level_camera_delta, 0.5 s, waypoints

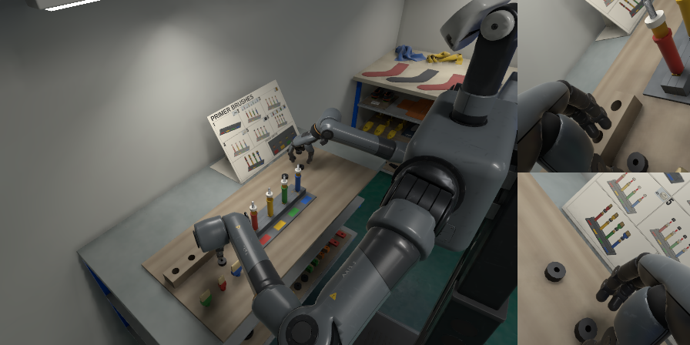R 128 817 1091, 0 100 1, -93 0 36, 46, tips 17 16 123, 26 78 125, 6 78 125, -13 40 67. L -168 781 627, -2 100 5, 30 5 -95, 46, tips 17 -15 124, 26 -78 125, 6 -78 125, -13 -40 67. Camera 875, -4 63 78, 100 6 0

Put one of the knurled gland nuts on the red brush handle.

R500500500500500500501t500500500i500500500m500500500r500500501 L498532500495568500501t500500500i500500500m500500500r500500500
